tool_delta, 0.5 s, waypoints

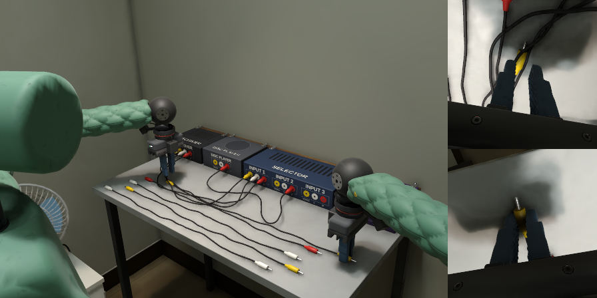R 261 638 804, 0 100 0, -67 -1 -74, 11. L -212 601 1226, -1 100 0, 70 1 72, 17. Base. Camera 1431, -2 40 92, 100 5 0

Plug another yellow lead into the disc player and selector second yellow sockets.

R509500482500500488489 L491501495500500503500 B500500500
